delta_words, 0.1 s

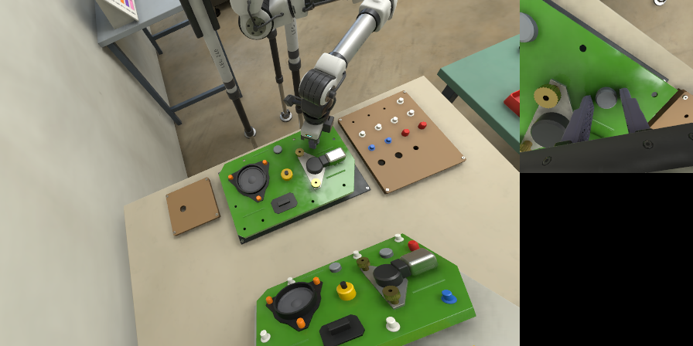R 40 657 391, -1 100 0, 42 0 91, 36. Base. Camera 705, -18 90 40, 98 20 0

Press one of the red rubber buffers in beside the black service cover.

R right 1 up 15 near 1 B500500500
